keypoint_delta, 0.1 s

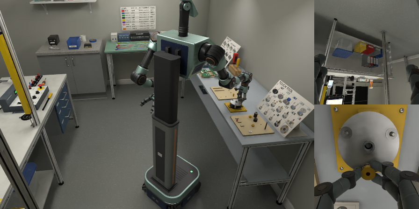R 731 1038 1687, 0 100 0, -19 0 98, 11, tips 0 -15 145, 12 14 147, -12 14 146. L -103 1083 1639, -60 65 -47, 62 0 -79, 126, tips 0 75 145, 12 -74 147, -12 -74 147. Base. Camera 1964, 0 54 84, 100 1 0

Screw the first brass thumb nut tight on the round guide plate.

R500499501487500510512500487t500516493i500487495m500489496 L500500500 B500500500
